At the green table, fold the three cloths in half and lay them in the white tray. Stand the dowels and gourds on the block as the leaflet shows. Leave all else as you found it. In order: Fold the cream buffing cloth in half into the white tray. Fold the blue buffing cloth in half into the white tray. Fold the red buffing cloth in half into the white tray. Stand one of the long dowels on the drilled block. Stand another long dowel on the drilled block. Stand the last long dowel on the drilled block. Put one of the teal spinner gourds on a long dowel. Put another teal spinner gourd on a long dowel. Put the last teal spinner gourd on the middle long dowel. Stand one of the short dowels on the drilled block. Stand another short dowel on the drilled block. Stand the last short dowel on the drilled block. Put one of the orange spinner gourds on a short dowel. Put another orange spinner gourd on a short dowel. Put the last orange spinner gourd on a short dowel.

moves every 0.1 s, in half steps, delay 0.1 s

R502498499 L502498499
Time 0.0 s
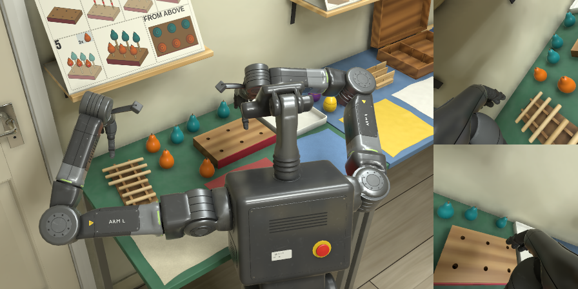C538 R520727575500600500482500598096t515488623i521606624m504606625r487607622l472604602e602692561 L422723537500600500518500402096t515512623i521394624m504394625r487393622l472396602e407722454

B497502500
B489506500
R501496495 L501496495 B478512500
B467518500
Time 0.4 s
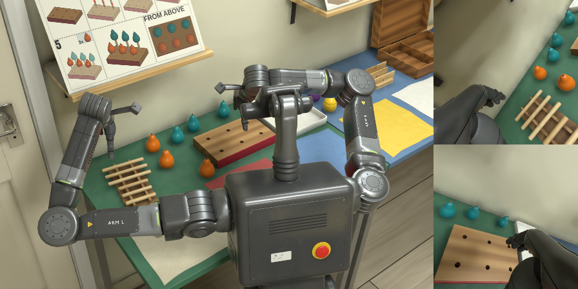C538 R519727572500600499482501598096t515488623i521606624m504606625r487607622l472604602e601692559 L421724534500600499518499402096t515512623i521394624m504394625r487393622l472396602e406723452

B459522500
B452526499
B448528499
B446530500
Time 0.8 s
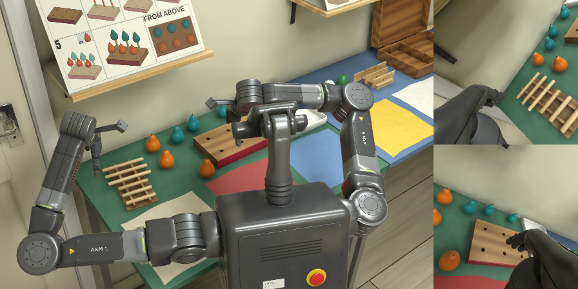C538 R512726550501600500482500598096t515488623i521606624m504606625r487607622l472604602e595692540 L414723513500600500518500402096t515512623i521394624m504394625r487393622l472396602e400723433

B445530500
B448528499
B453525500
B460522500
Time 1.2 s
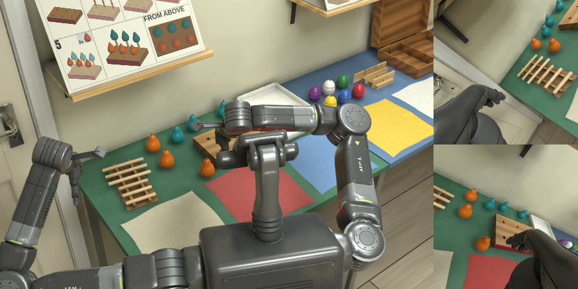C538 R504726525501600500482500598096t515488623i521606624m504606625r487607622l472604602e587692514 L406723487500600500518500402096t515512623i521394624m504394625r487393622l472396602e391722408

B469517500
B479511500
B490505500
hold
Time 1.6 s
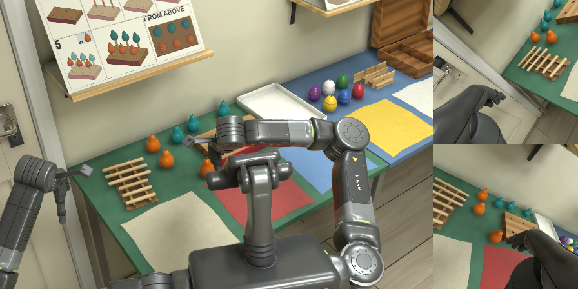C538 R499726511501600500482500598096t515488623i521606624m504606625r487607622l472604602e582693499 L401723474500600500518500402096t515512623i521394624m504394625r487393622l472396602e386722392

hold
hold
hold
hold
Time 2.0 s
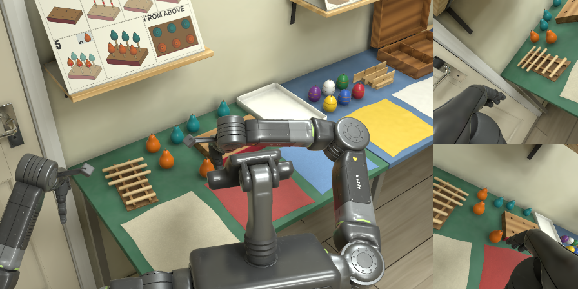C538 R500727513500600500482500598096t515488623i521606624m504606625r487607622l472604602e582693498 L402724475500600499518499402096t515512623i521394624m504394625r487393622l472396602e386722392

hold
hold
hold
R501498497
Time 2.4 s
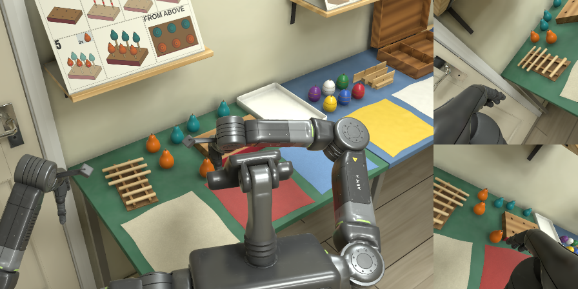C538 R500727512501600500482500598096t515488623i521606624m504606625r487607622l472604602e582692498 L402723474500600500518500402096t515512623i521394624m504394625r487393622l472396602e386722392

R498500492497500502500
R495506487493498504500
R491512480488498507500e498502501
R486516471483498510500e500500500
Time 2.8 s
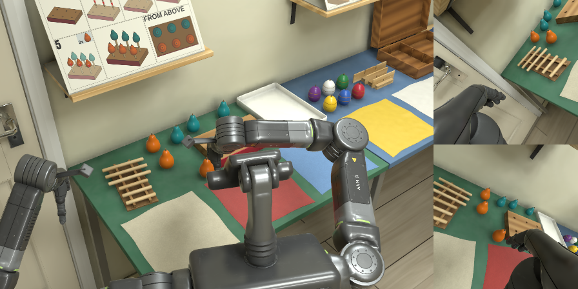C538 R498728510499600497482503598096t515488623i521606624m504606625r487607622l472604602e581693498 L402724474500600500518500402096t515512623i521394624m504394625r487393622l472396602e386722392

R480518461477500513500e498502501
R477520451471500514500e492506502
R473522444465500515500e493510504
R469520435460502518500e496512505
